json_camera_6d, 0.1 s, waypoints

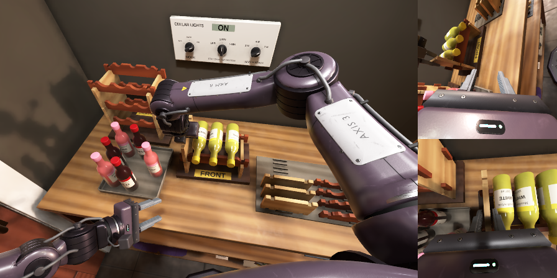R -84 -14 724, 5 18 98, 99 9 -7, 24. L -161 220 598, 63 -8 77, -1 99 11, 47. Base. Head -12 50. Camera 724, 0 -64 -77
{"right": {"position": [-0.084, -0.014, 0.724], "rotation": [0.100, -0.979, 0.176, 0.993, 0.089, -0.072], "gripper": 0.024}, "left": {"position": [-0.161, 0.220, 0.598], "rotation": [0.774, 0.078, -0.628, -0.012, 0.994, 0.109], "gripper": 0.047}, "base": [0.000, 0.000, 0.000], "head": [-0.211, 0.874]}

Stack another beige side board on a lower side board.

{"right": {"position": [-0.082, -0.032, 0.701], "rotation": [0.092, -0.980, 0.175, 0.995, 0.082, -0.062], "gripper": 0.024}, "left": {"position": [-0.161, 0.220, 0.598], "rotation": [0.773, 0.085, -0.629, -0.018, 0.993, 0.113], "gripper": 0.047}, "base": [0.000, 0.000, 0.000], "head": [-0.209, 0.874]}
